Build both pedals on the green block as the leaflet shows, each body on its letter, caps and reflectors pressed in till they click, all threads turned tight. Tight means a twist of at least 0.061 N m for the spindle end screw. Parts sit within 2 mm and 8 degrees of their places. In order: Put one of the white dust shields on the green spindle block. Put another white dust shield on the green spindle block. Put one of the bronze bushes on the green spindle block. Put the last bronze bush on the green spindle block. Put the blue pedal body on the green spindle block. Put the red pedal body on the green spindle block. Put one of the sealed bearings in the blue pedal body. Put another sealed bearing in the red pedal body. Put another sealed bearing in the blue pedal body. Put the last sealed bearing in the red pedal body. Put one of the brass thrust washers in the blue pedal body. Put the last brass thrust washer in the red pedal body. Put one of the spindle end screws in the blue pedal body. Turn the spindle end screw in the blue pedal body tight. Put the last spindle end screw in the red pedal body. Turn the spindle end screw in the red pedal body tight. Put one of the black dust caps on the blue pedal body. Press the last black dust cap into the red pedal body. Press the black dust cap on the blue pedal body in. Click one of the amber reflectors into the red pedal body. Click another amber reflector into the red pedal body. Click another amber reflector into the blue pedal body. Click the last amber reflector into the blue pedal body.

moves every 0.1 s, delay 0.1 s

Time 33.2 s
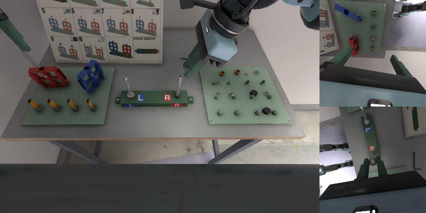C560 R517577321463593500500500600022e607517287 L417562311500600500483500401110e364525259 E500560

R496504500
R496504500
R496504500
R496504500
R496504500
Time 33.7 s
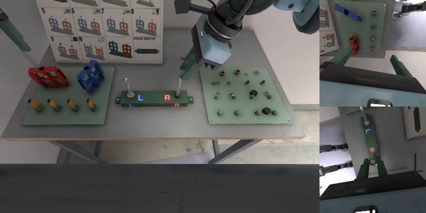C560 R515579321463593500500500600022e606517289 L417562311500600500483500401110e364525259 E500560

R497504500
R497504500
R497504500
R498505500
R499505500
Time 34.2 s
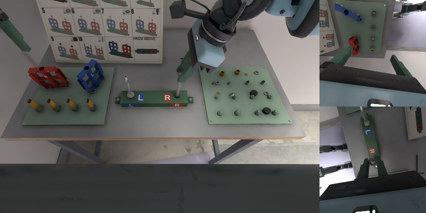C560 R513581321463593500500500600022e604518290 L417562311500600500483500401110e364525259 E500560

R500505500e499499500
R500505500
R500505500
R500505500
R500506500
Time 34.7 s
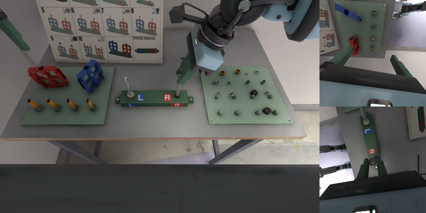C560 R513583320463593500500500600022e604518290 L417562311500600500483500401110e364525259 E500560

R500505500
R500504500
R500503500
hold
hold
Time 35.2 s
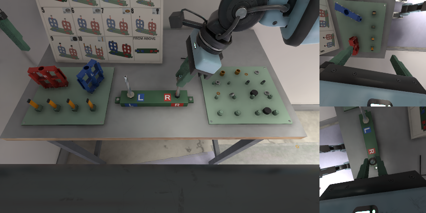C560 R513586320463593500500500600022e603519290 L417562311500600500483500401110e364525259 E500560

hold
R500505500
R500510500
R500518500
R500523500
R500526500
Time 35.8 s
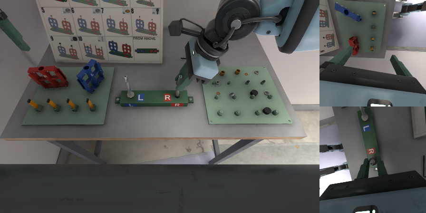C560 R513591320463593500499500600022e603522291 L417562311500600500483500401110e364525259 E500560

R500525500e497509503
R500520500
R500513500
R500506500
R500502501
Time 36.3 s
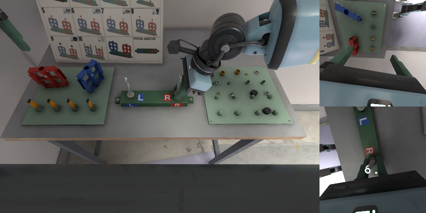C560 R513602320463593500499500600022e602527293 L417562311500600500483500401110e364525259 E500560

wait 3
R501501500
R501502500
R500504501
R500505501
R500504501
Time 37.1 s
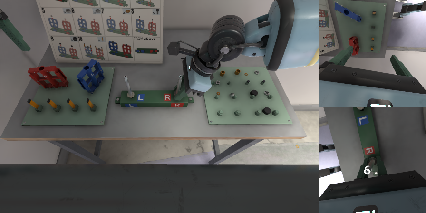C560 R513603320462593500499500600022e602528293 L417562311500600500483500401110e364525259 E500560

R501504501
R501505501
R501505501
R500500500
hold
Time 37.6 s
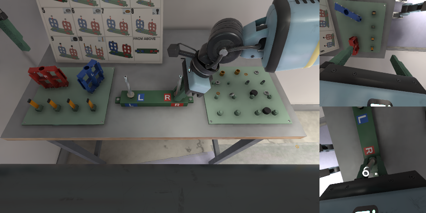C560 R513604321462593500499500600022e602528293 L417562311500600500483500401110e364525259 E500560

hold
hold
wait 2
R500500501500500500514
hold
hold
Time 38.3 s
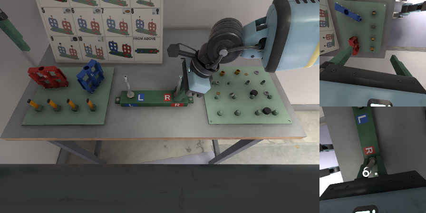C560 R513604320463593500499500600024e602528293 L417562311500600500483500401110e364525259 E500560

hold
hold
hold
R507498500
R515494500500500500494
R525490502500498499500
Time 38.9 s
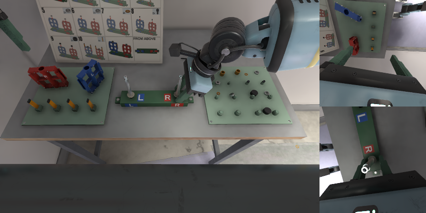C560 R515603321463593500500500600036e603528293 L417562311500600500483500401110e364525259 E500560

R533489506500495497500
R537492514501490494500
R538495521502484491500
R538499527503480489500e498495501
R537503530504478488500e492495505
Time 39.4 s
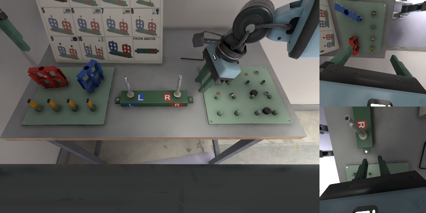C560 R534599328473596496481499598030e611527288 L417562311500600500483500401110e364525259 E500560

R537505531505477488500
R537506531505477488500
R534506529505479489500
R529507526505482490500
R520507518503488493500
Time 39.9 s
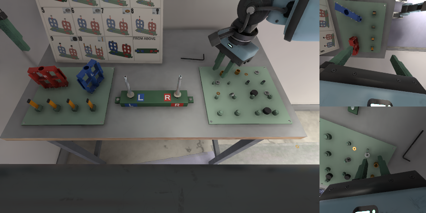C560 R553602344495600498443499582030e607527290 L417562311500600500483500401110e364525259 E500560

R511507510502493496500
R504506504
R501505501
R500503500
hold
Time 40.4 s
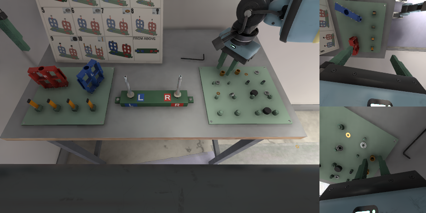C560 R557605348500600500436500577030e605528291 L417562311500600500483500401110e364525259 E500560

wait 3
R500501500
R500503500
R500505499
R500505499
R500505500
